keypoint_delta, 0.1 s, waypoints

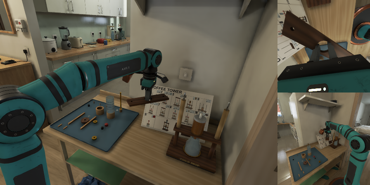R 67 387 713, 0 100 1, -37 1 -93, 25. Base. Camera 676, 2 44 90, 100 -4 0

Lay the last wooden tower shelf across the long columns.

R561437493516499499492499497 B500500500
